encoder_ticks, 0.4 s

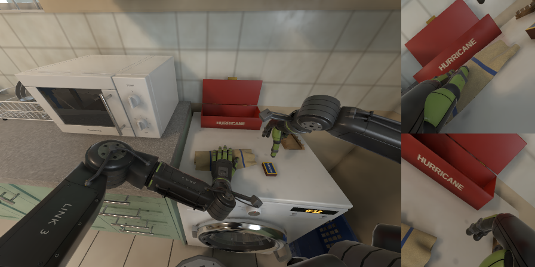R joints 116 87 -102 132 67 -85 67, 393 -370 955, 0 1 -100, 92 -38 -1, 92, tips 15 -7 124, 24 100 126, 7 101 126, -10 40 66, -22 39 60. L joints 86 -13 -117 100 13 -81 114, 406 -211 811, 44 -21 -87, -79 38 -49, 30, tips 56 -104 74, 27 -144 97, 4 -153 102, -17 -145 98, -40 -123 85. Torso joints 330. Base. Camera 103 -25 1309, 75 -19 -64, -25 -97 0
3367,3036,888,3546,2806,1084,2809,92,15,-7,124,24,100,126,7,101,126,-10,40,66,-22,39,60,3028,1901,713,3191,2191,1130,3341,30,56,-104,74,27,-144,97,4,-153,102,-17,-145,98,-40,-123,85,330,0,0,2048

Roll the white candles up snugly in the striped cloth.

3365,3037,886,3547,2803,1087,2811,92,15,-6,125,23,100,125,7,100,125,-10,40,66,-22,39,60,3063,1882,687,3187,2229,1148,3375,29,56,-103,74,27,-144,96,4,-153,101,-17,-145,98,-40,-123,85,331,0,0,2048
